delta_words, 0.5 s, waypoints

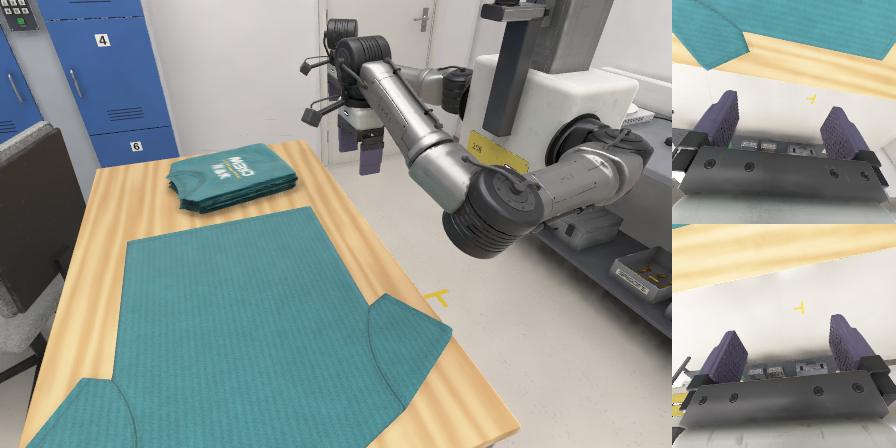R 18 350 1082, 0 100 0, -35 0 94, 94. L 45 323 678, 0 100 0, -35 0 94, 94. Base. Camera 622, 0 58 81, 100 0 0

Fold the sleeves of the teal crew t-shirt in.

R left 26 down 10 near 39 ccw 16 close 7 L right 32 down 19 near 42 cw 16 close 7 B500500500
